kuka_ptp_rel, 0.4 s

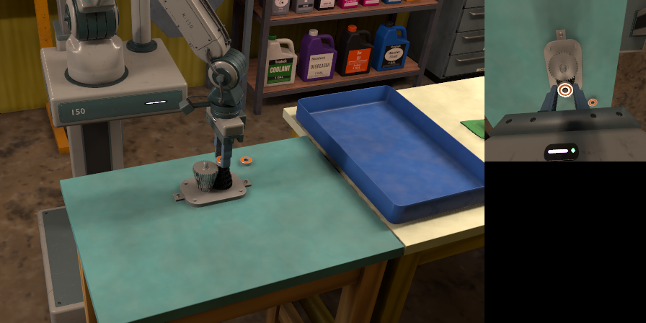R joints -3 36 31 113 -29 38 -40, 470 216 893, 0 0 -100, -100 -4 0, 29. Torso joints 535. Base. Camera 1510 -169 1676, -75 31 -58, 34 94 7

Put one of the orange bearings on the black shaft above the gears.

PTP_REL {A1 -0.90, A2 1.55, A3 -1.09, A4 -0.21, A5 -0.99, A6 -1.23, A7 0.75}
GRIP(19.4)
